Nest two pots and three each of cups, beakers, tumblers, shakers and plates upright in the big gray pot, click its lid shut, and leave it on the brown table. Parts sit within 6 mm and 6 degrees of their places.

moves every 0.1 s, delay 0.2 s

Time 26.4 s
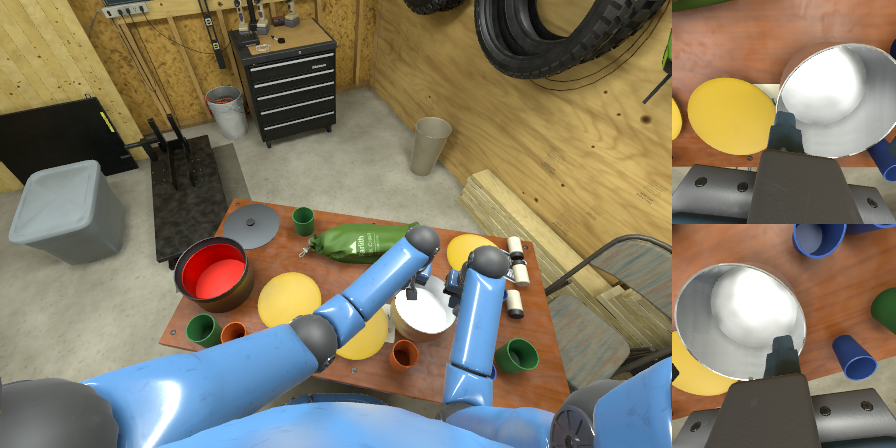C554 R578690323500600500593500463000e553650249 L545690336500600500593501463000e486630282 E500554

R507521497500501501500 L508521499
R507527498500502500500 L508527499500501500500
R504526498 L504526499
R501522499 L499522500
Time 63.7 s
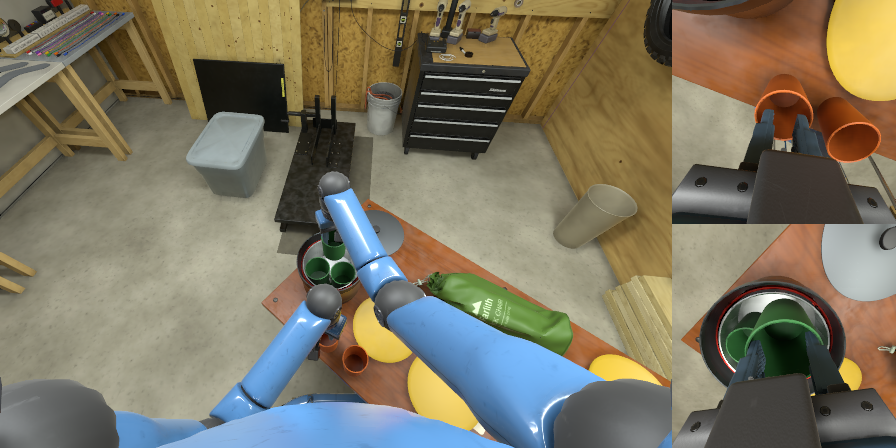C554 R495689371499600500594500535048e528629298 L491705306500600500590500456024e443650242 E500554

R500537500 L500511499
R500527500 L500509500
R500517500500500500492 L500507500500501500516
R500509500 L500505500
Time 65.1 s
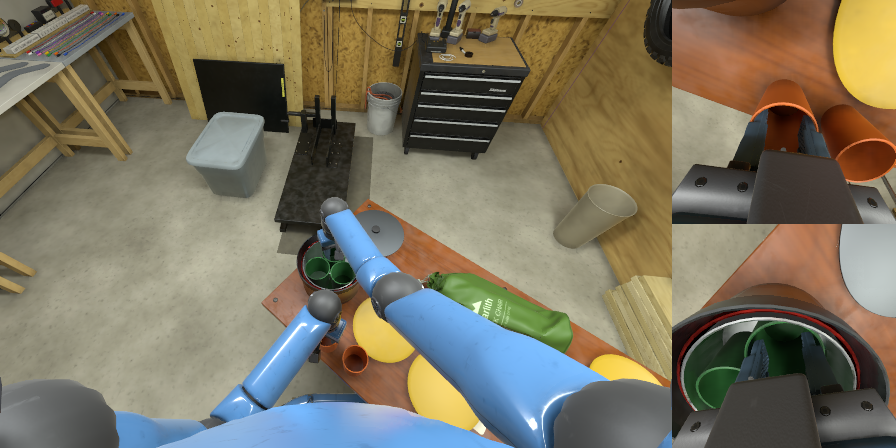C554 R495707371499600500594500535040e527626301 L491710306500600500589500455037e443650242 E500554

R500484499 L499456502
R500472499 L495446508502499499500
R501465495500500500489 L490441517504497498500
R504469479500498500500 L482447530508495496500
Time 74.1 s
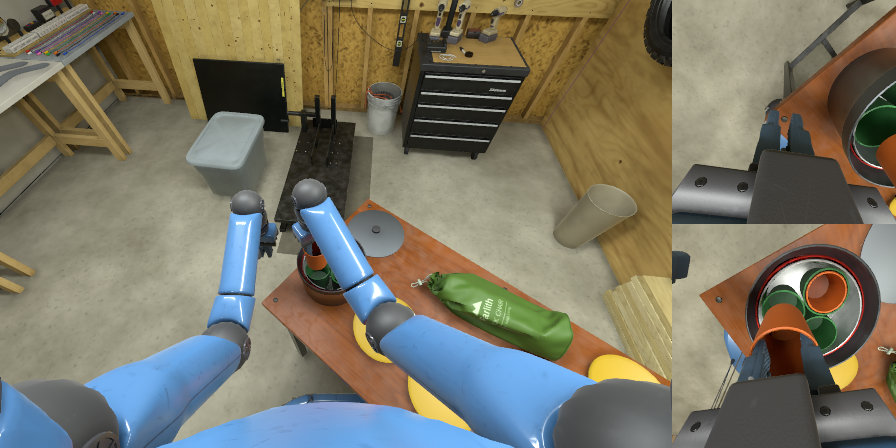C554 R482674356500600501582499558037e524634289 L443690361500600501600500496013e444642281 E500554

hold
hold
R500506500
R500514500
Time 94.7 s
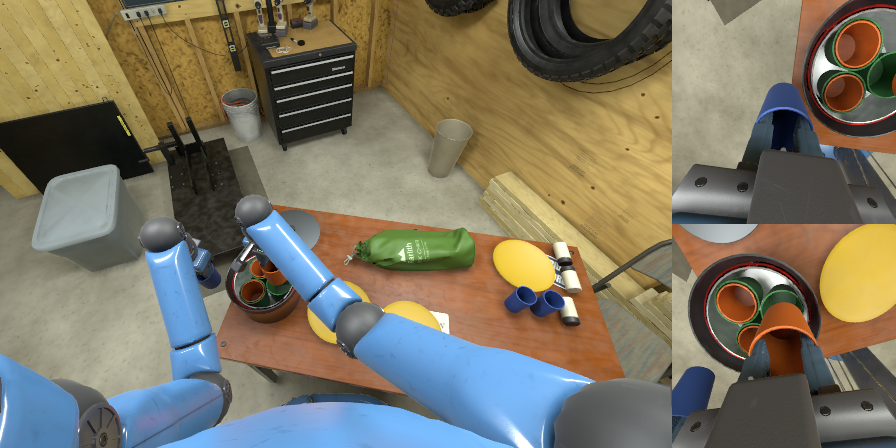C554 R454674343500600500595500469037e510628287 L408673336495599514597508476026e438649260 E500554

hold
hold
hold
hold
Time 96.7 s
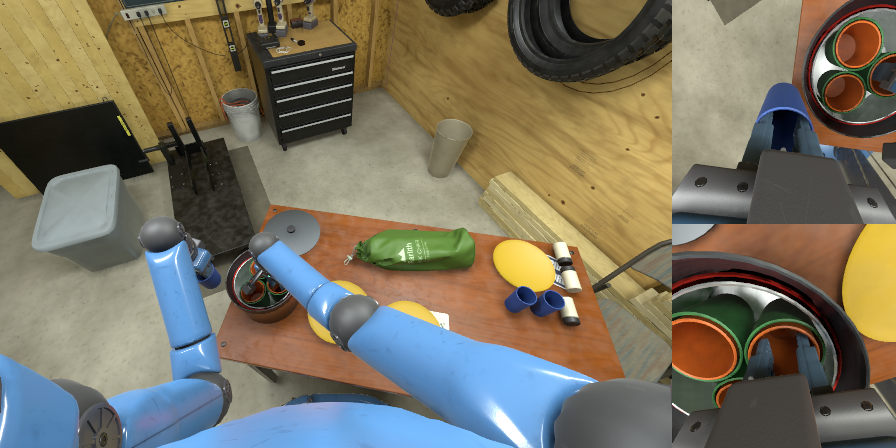C554 R453708343500600500591500458029e507625289 L408673336495599514597509476026e437649261 E500554

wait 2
R500492500500500500495
R500483500 L501499500500501500500
R501471500 L505497503501506501500
R505463499500499500489 L511494508501513502500
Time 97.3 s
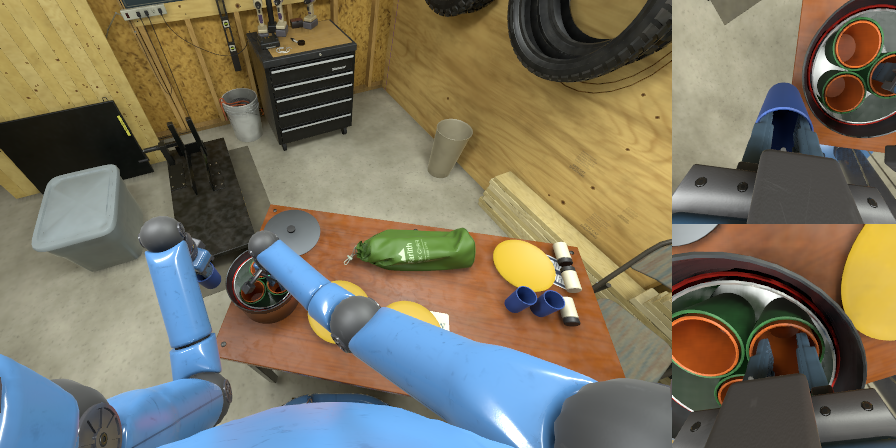C554 R453705343500600500591500458028e507625288 L408673336495599514597508476026e437649260 E500554

R521465499500497500500 L521494515500524504500
R540474498499494500500 L531497522499536505500
R557485498499492500500 L539499527497544505500
R566494498500490500500 L542501528496548504500
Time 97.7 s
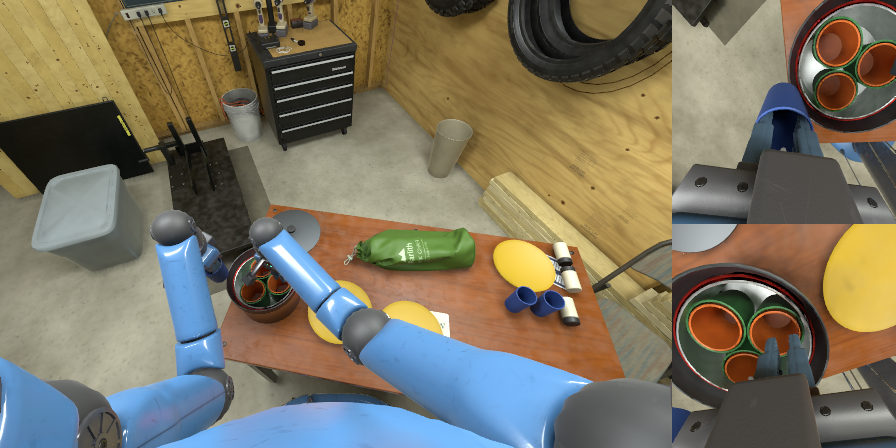C554 R462690343500600501593500463013e516633284 L417671343495599516581513443026e439648264 E500554

R569501497500489499500 L540502526496546503500
R569504497499489499500 L535504523496541503500
R569505496499490499500 L525505516496529501500
R569505496500490499500 L514506509496518500500
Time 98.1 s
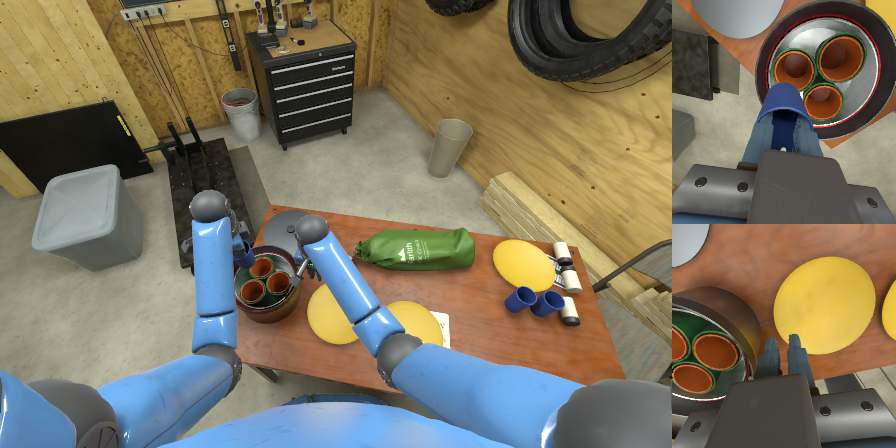C554 R490689342499600500597501478013e532643274 L434672354499599511526511404026e441645274 E500554

R569506497500489499500 L506504503
R569506497500489499500 L502501500499502500500
R569506496500489499500
R569505496500490499500
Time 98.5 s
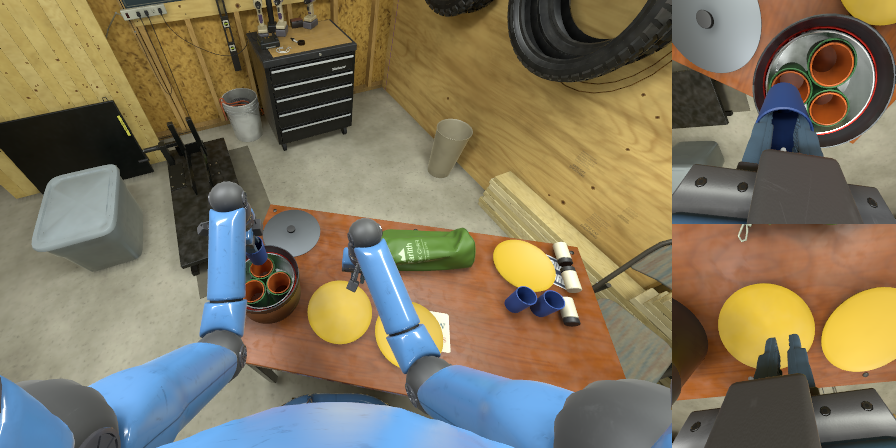C554 R517691341499600500600501491013e542647268 L438674357500600507510507401026e442644278 E500554

R569505497500490499500
R569506497500489499500
R569506497499489499500
R569505497500490499500
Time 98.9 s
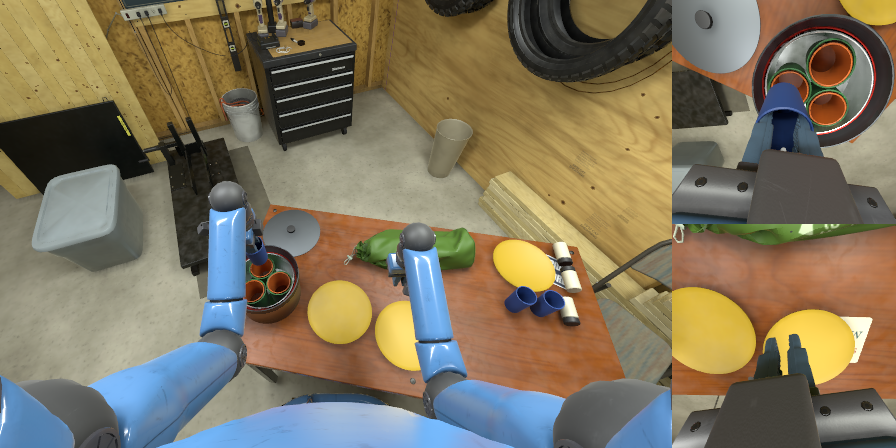C554 R550693339499600501600501509013e551649260 L438674357500600507510507401026e442644278 E500554

R570505497500490499500
R570506497500489499500
R569505497500489499500
R569505497500489499500
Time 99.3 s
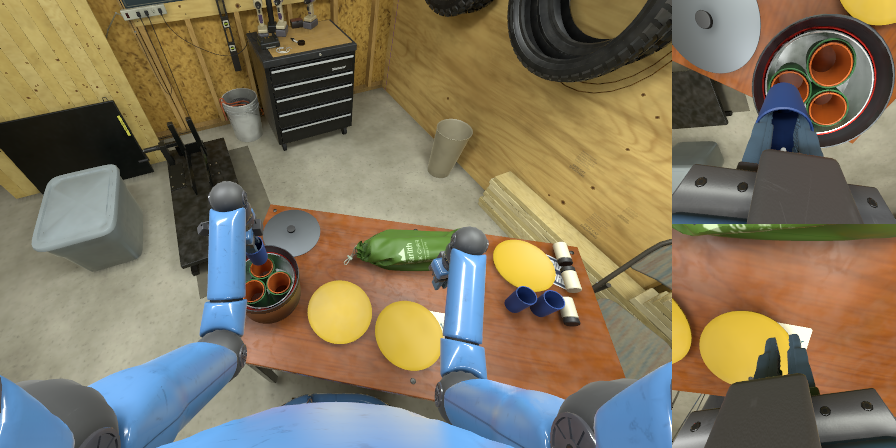C554 R577695339499600500597501523013e556649262 L438674357500600507510507401026e442644278 E500554

R570505497500490499500
R570505497500490499500
R570505497500489499500
R568505497500489499500
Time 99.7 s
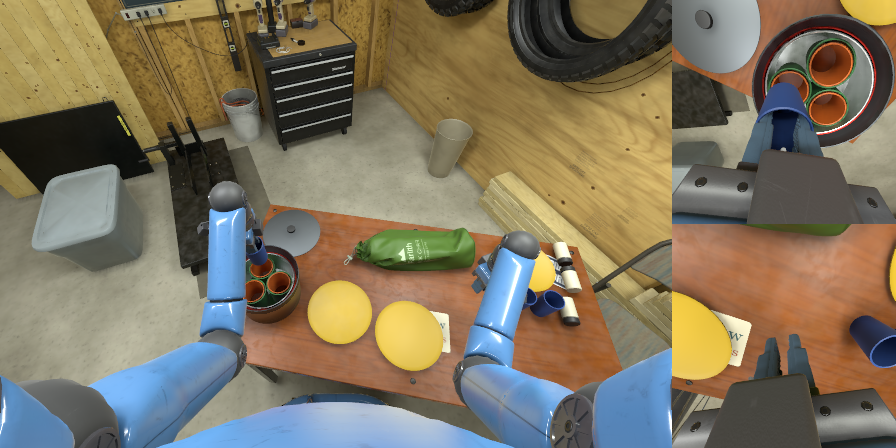C554 R607697337499600500593501538013e565646268 L438674357500600507510507401026e442644278 E500554

R562504497500491499500
R554503497500492499500
R539502498500494499500
R523501499500497499500
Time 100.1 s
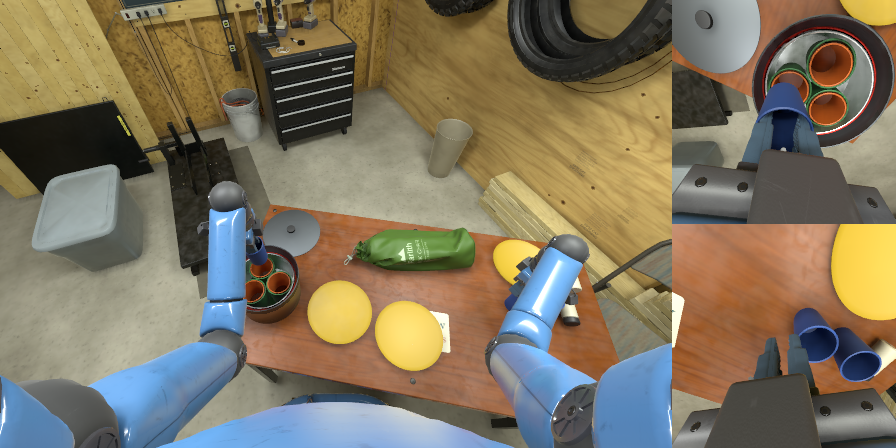C554 R634700336499600500586501551013e579640276 L438674357500600507510507401026e442644278 E500554

R511500499500498499500
hold
hold
R500500500
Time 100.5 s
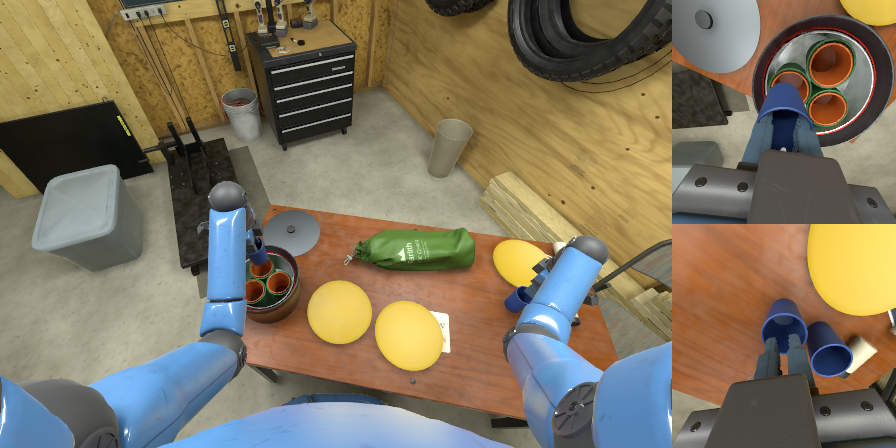C554 R643700336500600500583500556013e587635280 L438674357500600507510507401026e442644278 E500554

hold
hold
L499500500
hold
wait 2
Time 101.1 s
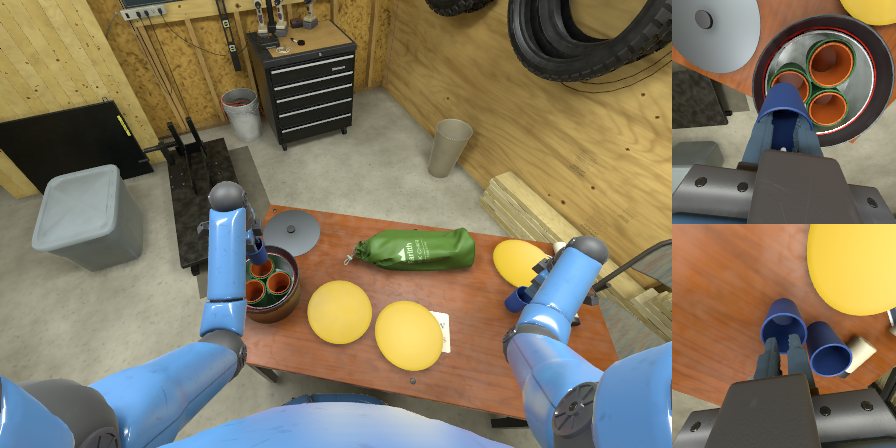C554 R643700336500600500583500556013e587636280 L438674357500600507510507401026e442644278 E500554

R500503500 L500504499499500500500
R500507500 L500511498497500499500
R500509500 L500523498495500499500
R500510500 L499533499495500500500
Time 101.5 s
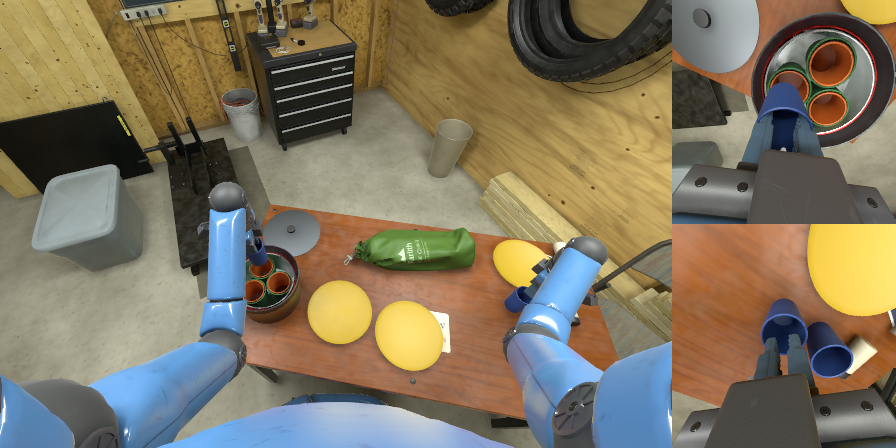C554 R643701336500600500583500556013e587635280 L438676357500600505510505401026e442644278 E500554

R500511500 L499540499497500500500
R500512500 L500541499
R500511500 L500539499500500500500
R500510500 L501536499
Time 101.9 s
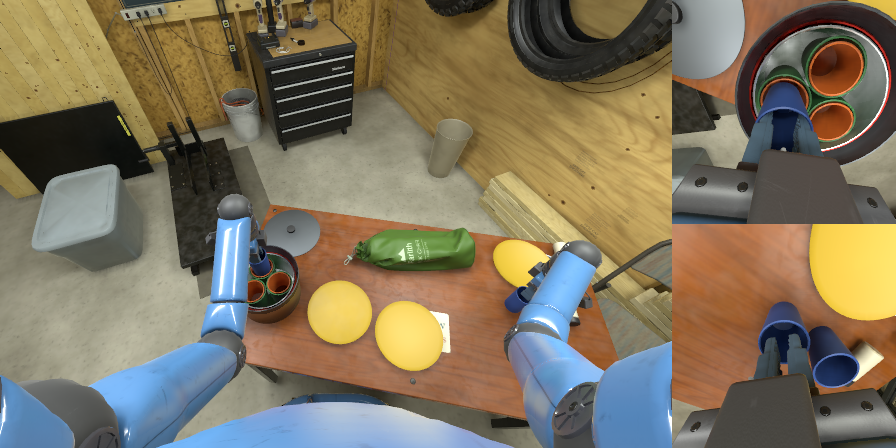C554 R643706336500600500583500556013e587635280 L437691356501600499510499400026e442644278 E500554

R500509500 L501526499
R500508499500501500516 L500516499500500500490
R500505499 L500509500500500500490
R500503499 L500504500501500500490
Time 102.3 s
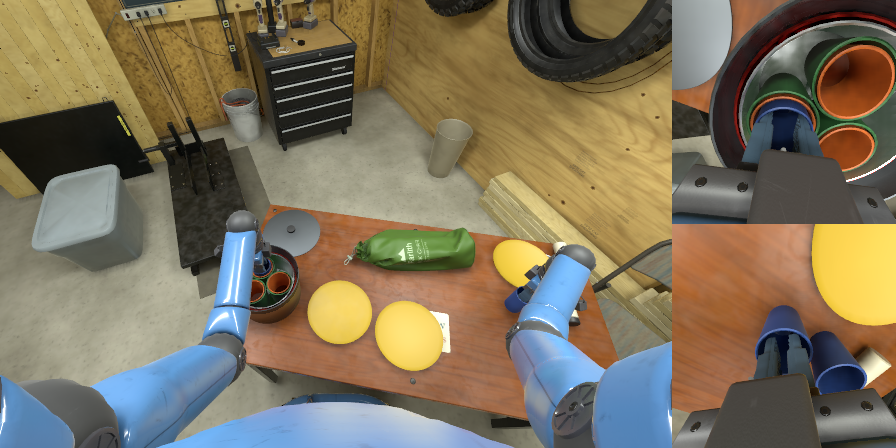C554 R643710336500600500583500555013e588634281 L438705356501600499510499400026e442644277 E500554

R500501500 L500501500501500500494
L500500500500500500503
L500499500
hold
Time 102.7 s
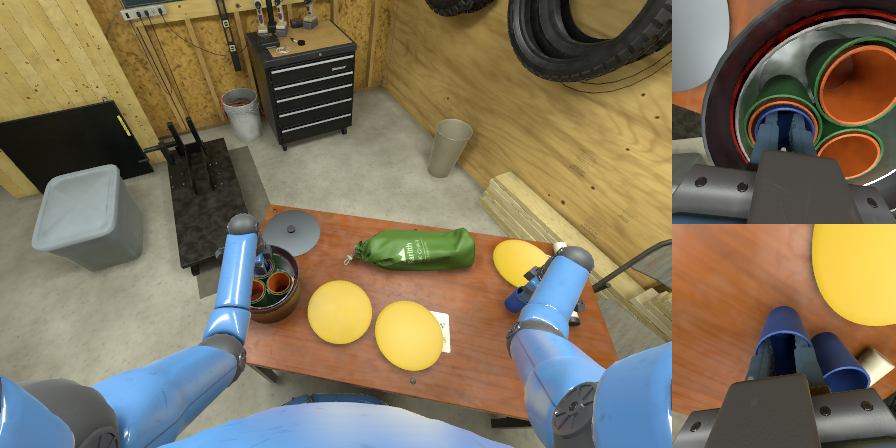C554 R643712336500600500584500555026e589634281 L438707356501600499510499400016e442644276 E500554

hold
hold
R500493500 L500493500500500500494
R499485500 L500484500
R497478500 L500473500
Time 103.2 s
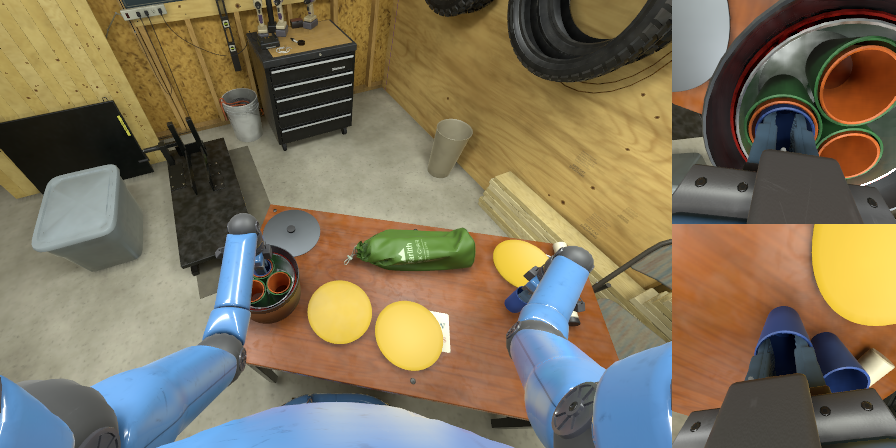C554 R643712336500600500584500555026e588634281 L438707356501600499510499400019e442644277 E500554

R491475500 L498465501500500500538
R476478501 L487466508500498500500
R459484501500499500500 L474473516500495500500
R444487503 L460484526499492500500
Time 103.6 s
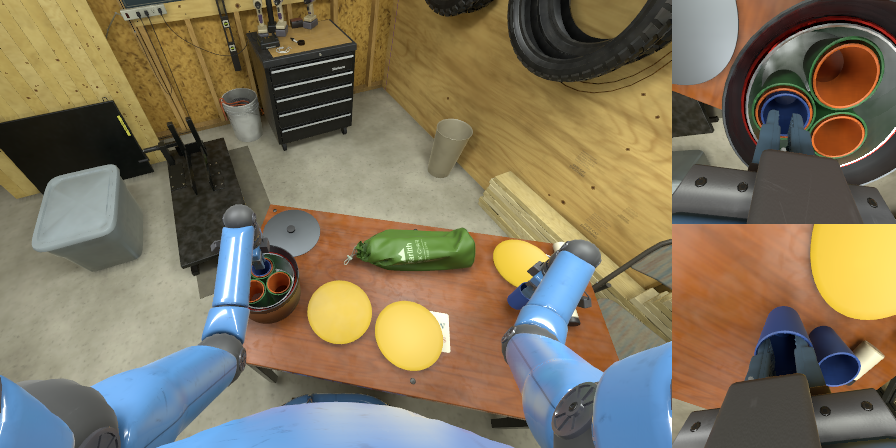C554 R641703336500600500584500555026e586636279 L437696356501600500510500400013e442644277 E500554

R435488504 L451493533499490500500
R431488503 L451499533500490500500
R431489502 L458502527500491500500
R432489502 L472504518501494500500
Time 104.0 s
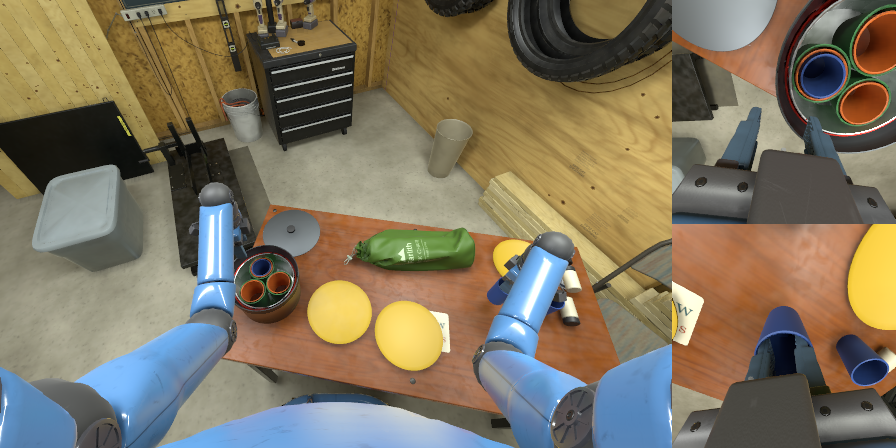C554 R619697337501600500583499556026e572644273 L421688367501600499520499402056e435638289 E500554

R433489502 L484505510501497501500
R433490502500499501500 L493504504
R432490503
R432489504
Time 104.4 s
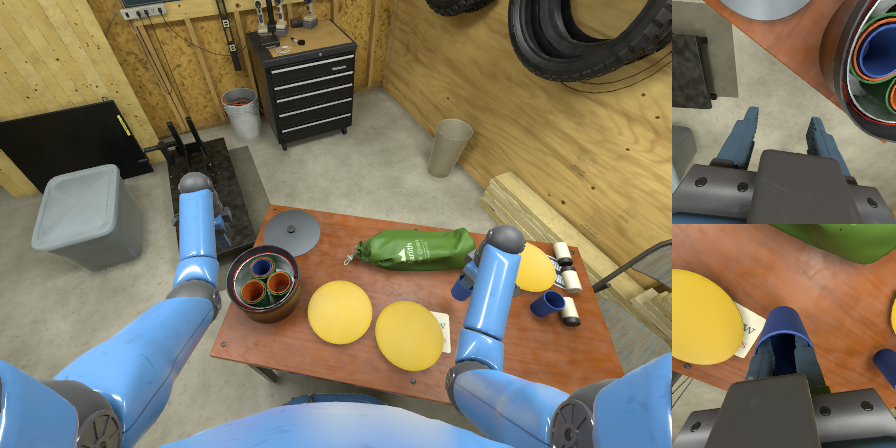C554 R589691338501600500583499556026e560648265 L408690375501600499530499405056e429630298 E500554

R432489504
R432489503
R432489503501500501500
R432489504502500502500
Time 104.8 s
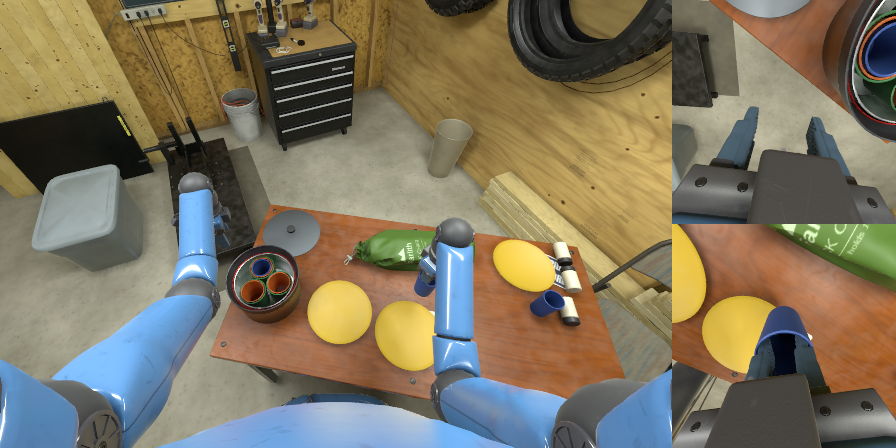C554 R560687339501600500583499556026e553649262 L407690375501600499530499405056e428630299 E500554

R431489504502499502500
R431489504502499502500
R431489504502500502500
R431489504
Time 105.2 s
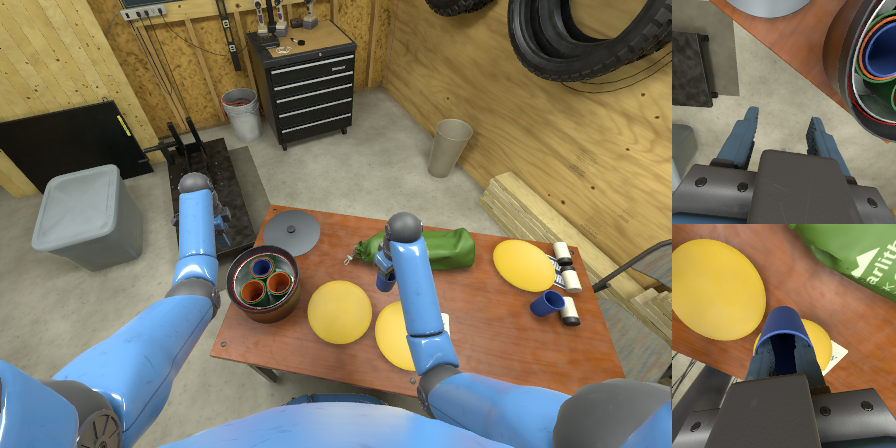C554 R530682341500600502582499557026e547648265 L407690375501600499530499405056e428630299 E500554

R431489504
R431489503499499501500
R432489503498499500500
R432489503497500500500
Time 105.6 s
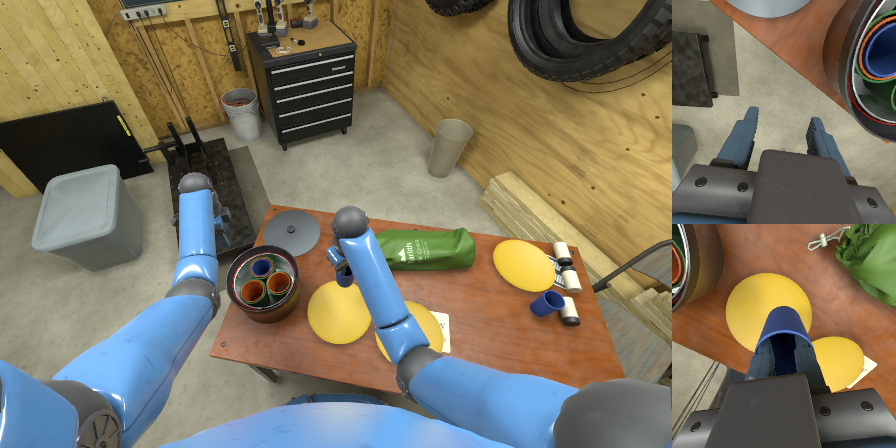C554 R496677342499600504582499557026e533643275 L407690375501600499530499405056e428630299 E500554

R432490503497500500500
R437494502
R446498502500499500500
R462503502
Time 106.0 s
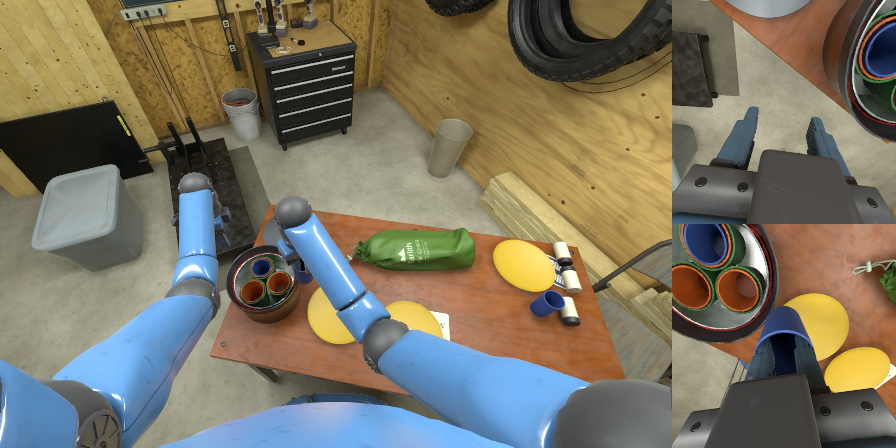C554 R471673343500600500582500557026e520635283 L407690375501600499530499405056e428630299 E500554

R479506501 L501499500
R491505500
hold
hold
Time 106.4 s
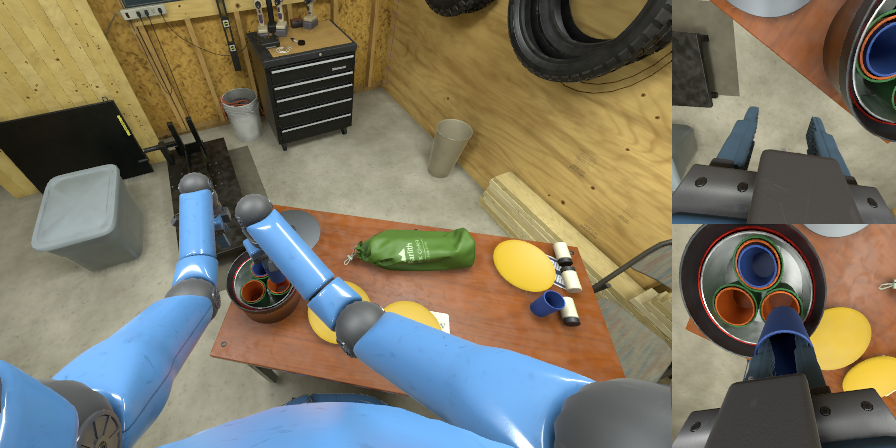C554 R453674343501600500582500558026e509627287 L408690376501600499530499405056e429630299 E500554

hold
R500505500
R500513500
R500525500
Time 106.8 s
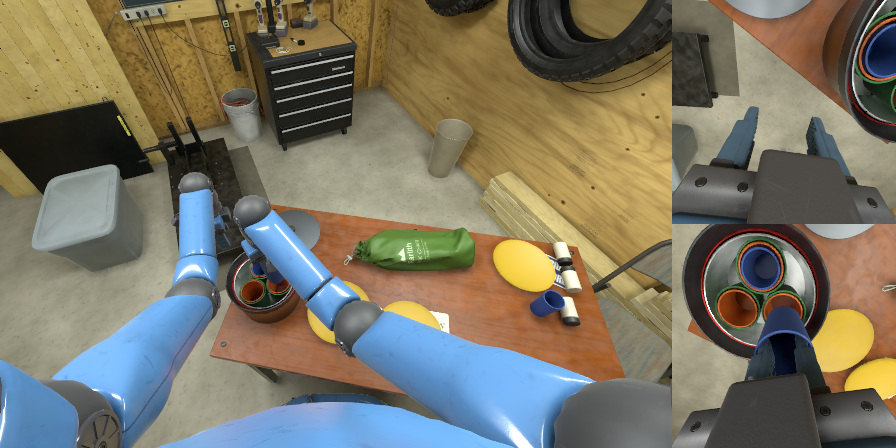C554 R453674343500600500581500558026e509627287 L408690376501600499530499405056e428630299 E500554

R501534500
R501539500
R500540500
R500538500
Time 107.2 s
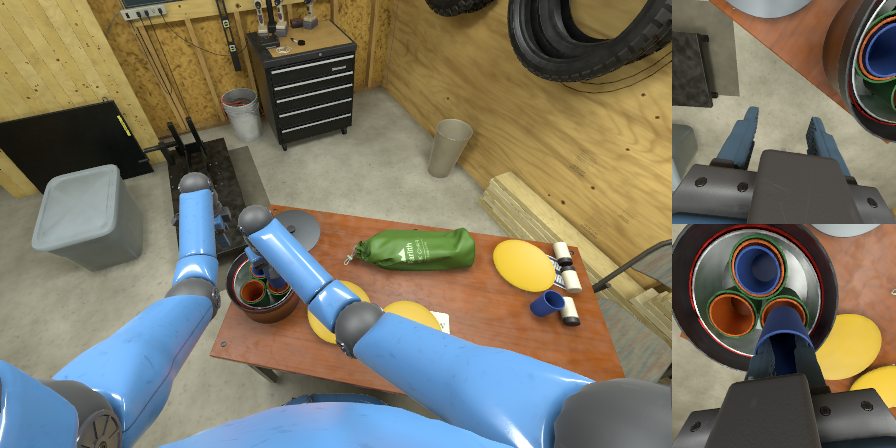C554 R453687343500600500581500558026e509628287 L408690376501600499530499405056e429630299 E500554

R500534499
R500525499
R500515500501500501491
R500508500
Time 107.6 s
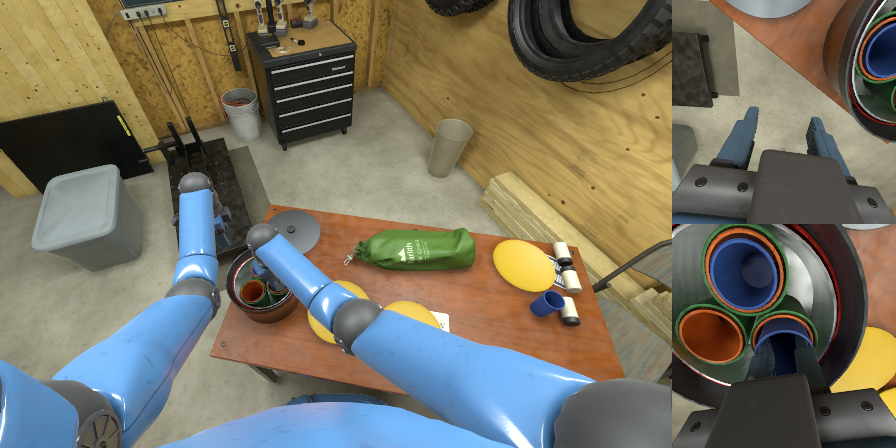C554 R453703343500600500581500558026e508626288 L408690376501600499530499405056e429630299 E500554

R501504500
hold
hold
R500500499
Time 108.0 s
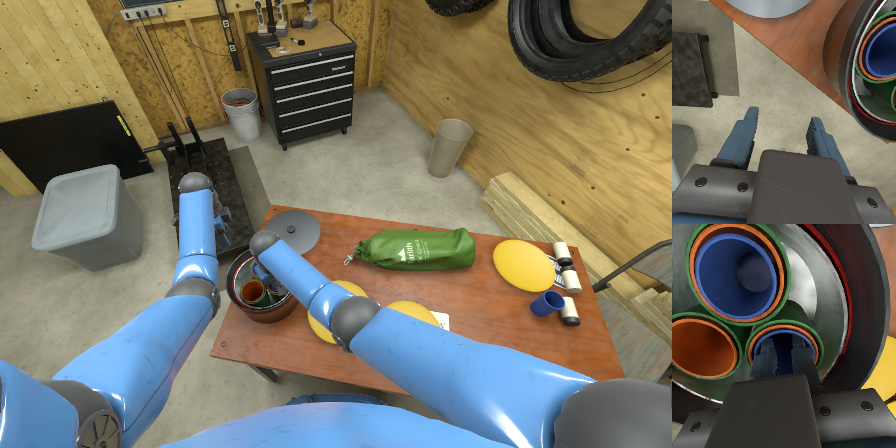C554 R453707343500600500581500558017e507625289 L408690376501600499530499405056e429630299 E500554

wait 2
R500499500500500500503
hold
R500500500
hold
R500498500500500500493
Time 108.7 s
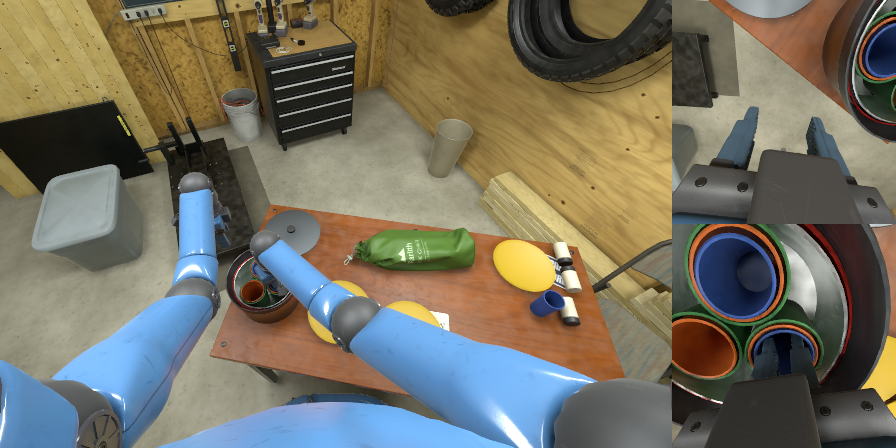C554 R453707343500600500581500558020e508626288 L408690376501600499530499405056e429630299 E500554

R500492500
R500484499 L501499499500499500460
R501472499 L507499499500498500460
R504465498500501500540 L515499498500497500460
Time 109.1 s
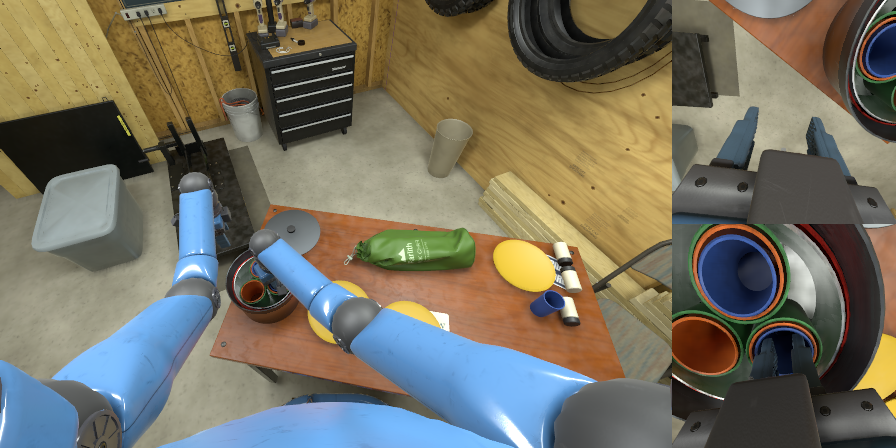C554 R453705343500600500581500558015e508626288 L408690375501600499530499405056e429630299 E500554

R518469492501503500540 L528499495500494500500
R534476485501505500540 L539499493500490500468
R548481478502507501540 L551498492500488500500
R556483475502508501540 L559497491500487500500
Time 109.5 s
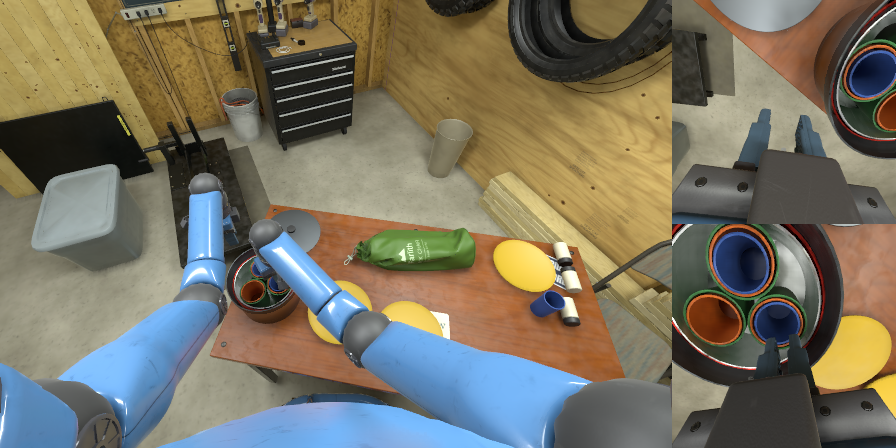C554 R459691341499600502583500556013e513632284 L417690374501600499537499407023e432632297 E500554

R562486472502509501533 L562497490500486500500
R563487471503510501500 L563498490500485500500
R563487471503510501500 L564498489500485499500
R562487472502509501500 L564498489500485499500
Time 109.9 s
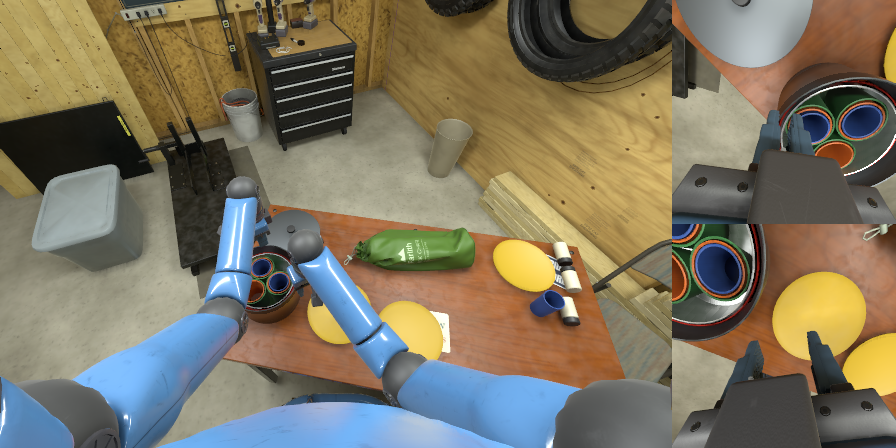C554 R483684330497600506589500545056e531645269 L442689371500600500556500417013e442636292 E500554

R558489474502509501500 L563498490500484500500
R552490477502508501500 L564498491500484500500
R538493483501506501500 L564498491500485499500
R524496489500504500500 L563498490500485499500
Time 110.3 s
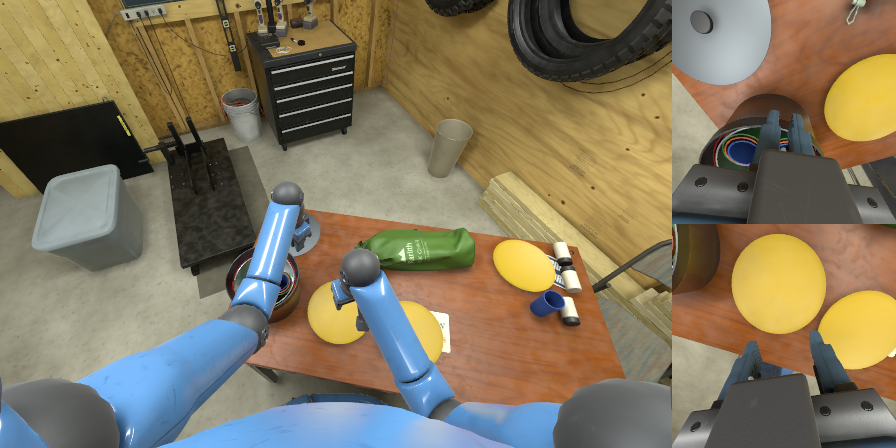C554 R509678318495599510595501532056e548650251 L470688366500600500574500432013e452638289 E500554

R512498495500502500500 L557498491500486499500
R504500499 L549498493500488499500
L535499495500492500500
L522499497500495500500
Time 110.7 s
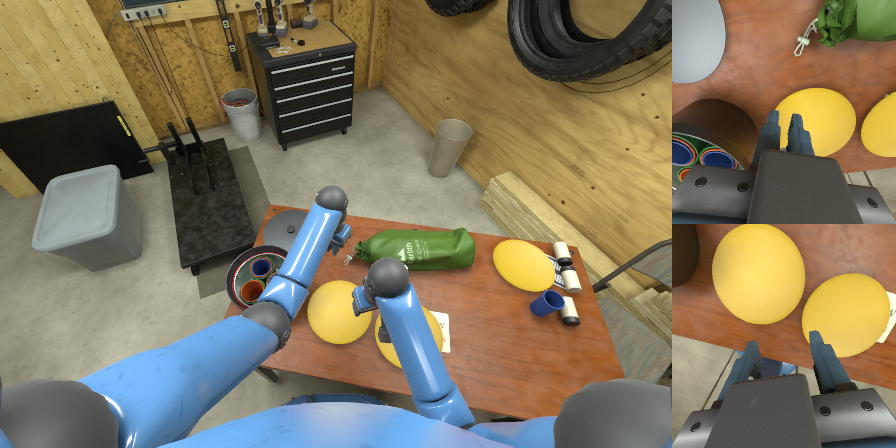C554 R518676315494599512596503528056e553650242 L497687363500600500586500450013e463635289 E500554

L510499498
hold
L500499500
hold
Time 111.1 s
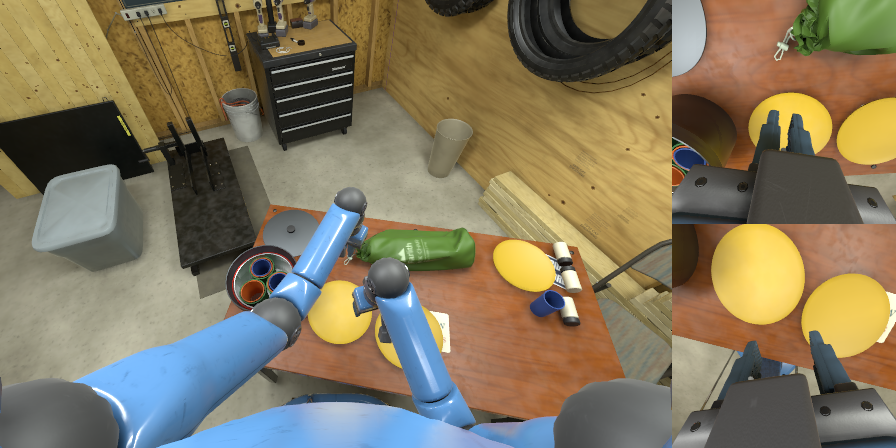C554 R518677314494599512596502528056e553650242 L505687361500600500590500456013e468633290 E500554

hold
B501497497
B502489491
B504479483
B505469476
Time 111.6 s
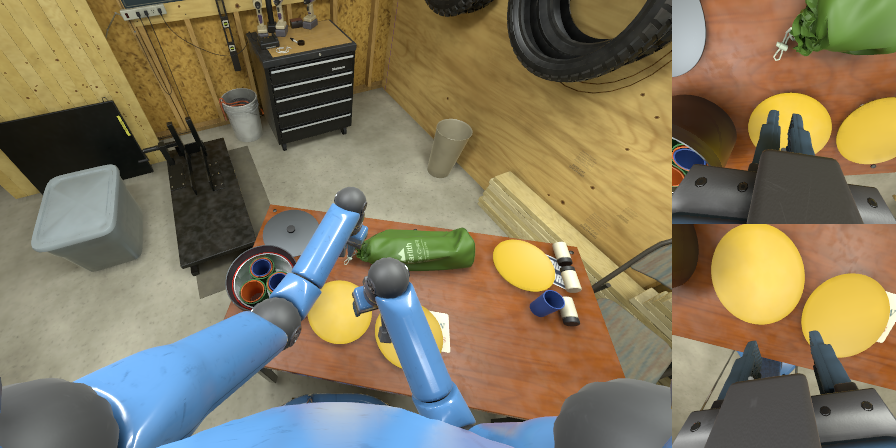C554 R518677315494599512596502528056e553650242 L506687361500600500590500456013e469633291 E500554

B506461469
B507454463
B508448458
B509443454
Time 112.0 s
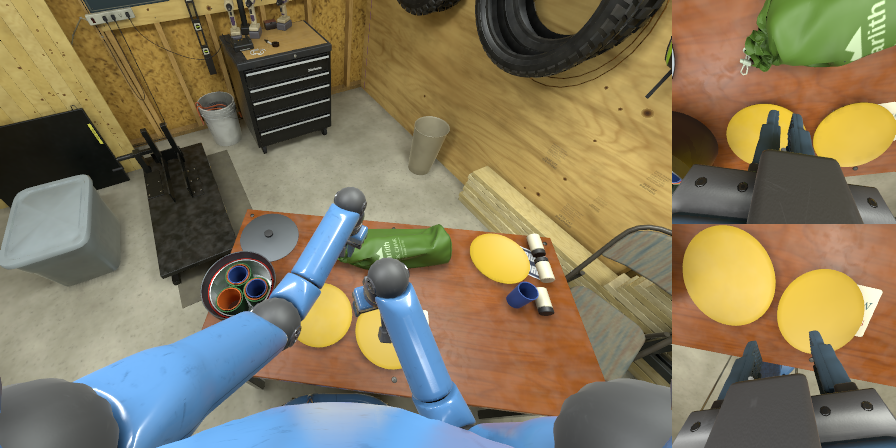C554 R519677314495599512596502528056e554650242 L506687361500600500590500455013e470633290 E500554

B509440452
B509437450
B509436449
B509437449
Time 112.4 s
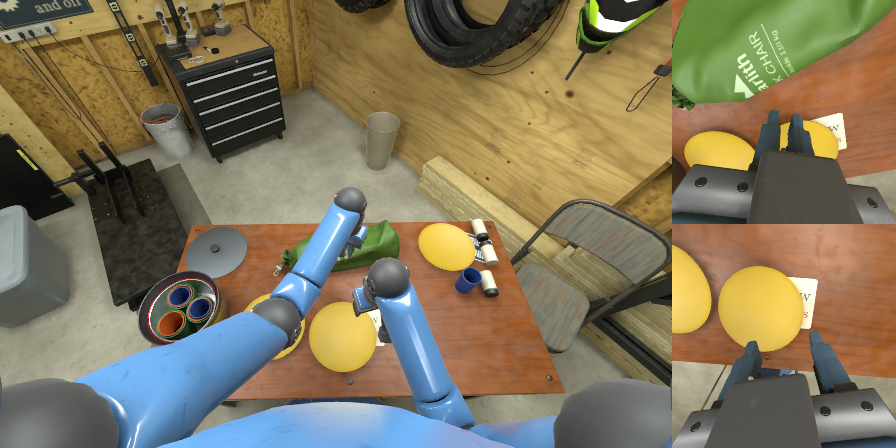C554 R518677314495599511596502528056e557650241 L506687361500600500590500455013e474633291 E500554

B508439450
B508443453
B508448458
B507455464
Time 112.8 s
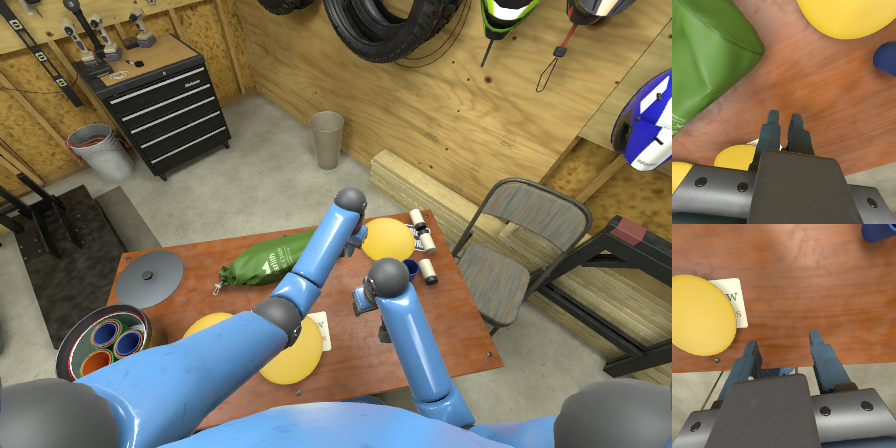C554 R518677314494599511596503528056e552650241 L505687361500600500590500455013e468633290 E500554

B506462469
B505471476
R497499499 B504479483
B502488490
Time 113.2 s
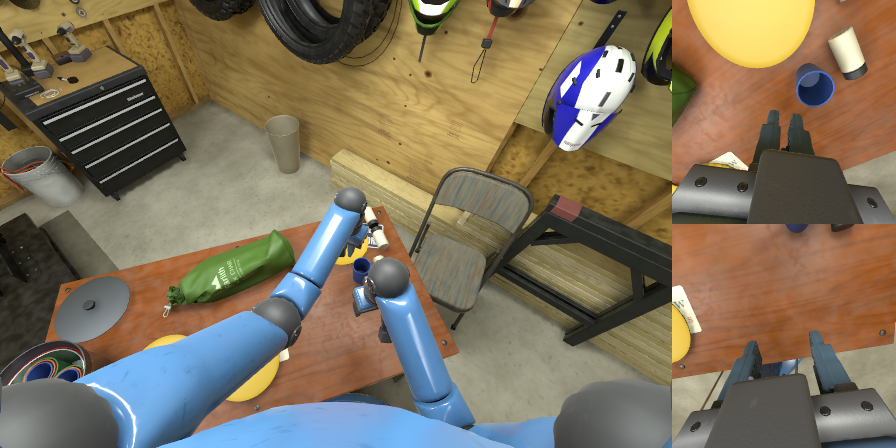C554 R517677314494599511596503528056e552650241 L505687361499600500590501455013e467633290 E500554

hold
hold
hold
hold
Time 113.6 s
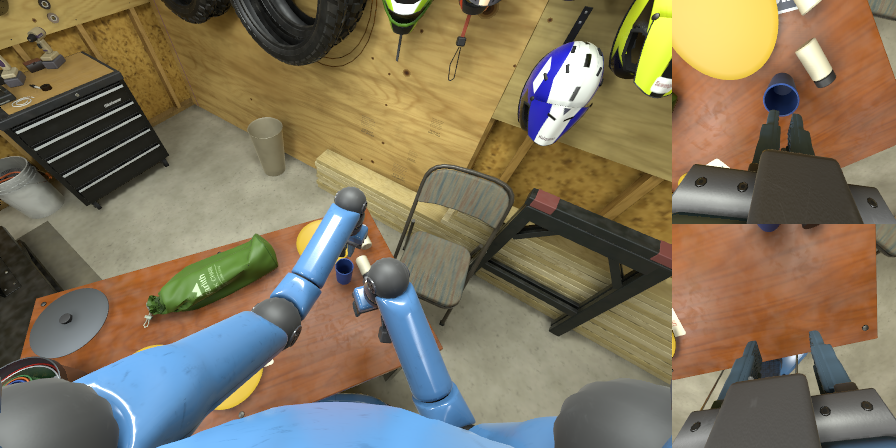C554 R517677314494599511596503528056e552650241 L505687361499600500590501455013e467633290 E500554

hold
R502500500500500500500
hold
hold
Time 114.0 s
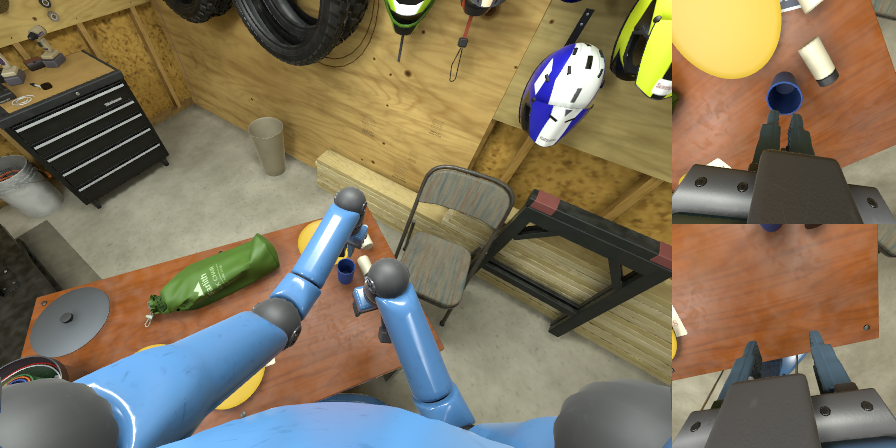C554 R518677314494599512596502528056e553650242 L506687361500600500590500455013e469633290 E500554

hold
hold
R500504500e500505500 L500504500e500505500
R501513500e500513500 L501513500e500513500
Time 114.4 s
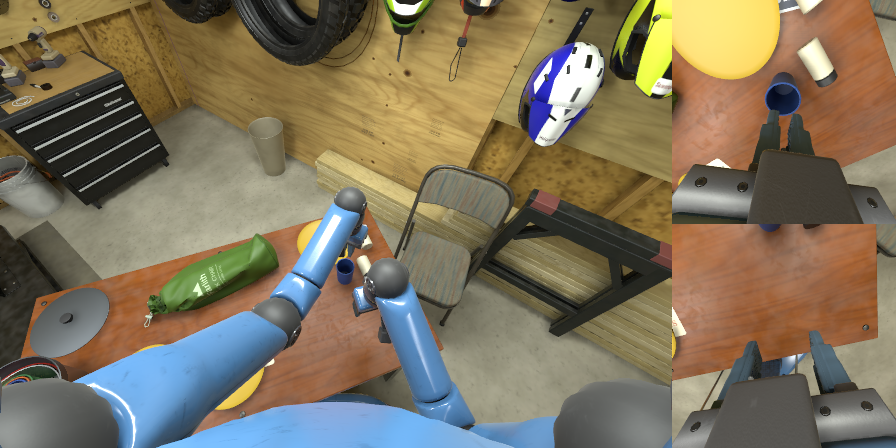C554 R518677314495599512596502528056e553650242 L505687361500600500590500455013e469633291 E500554

R501520500e500519500 L501520500e500519500
R500523500e500521499 L500523500e500521500
R499522500e500521499 L499522500e500521500
R499518500e500521501 L499518500e500521500
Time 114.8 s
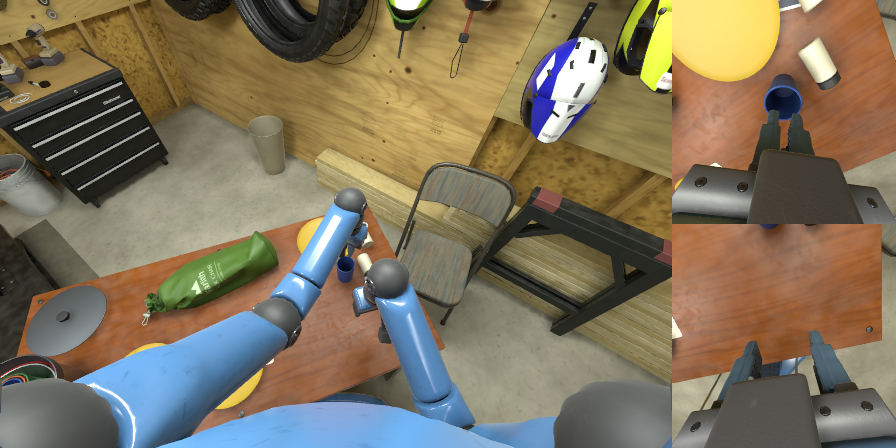C554 R518677314495599512596502528056e553652241 L505687361500600500590500455013e468634291 E500554

R500510500e499514501 L500510500e500514500
hold
hold
hold
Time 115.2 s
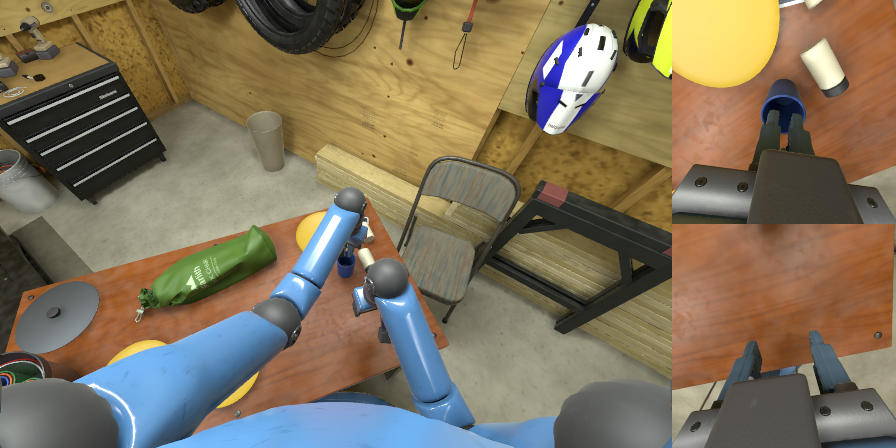C554 R518677314495599512596502528056e553650242 L505687361500600500590500455013e469633290 E500554

R500500499 L500500499
hold
L499503498
L498508495
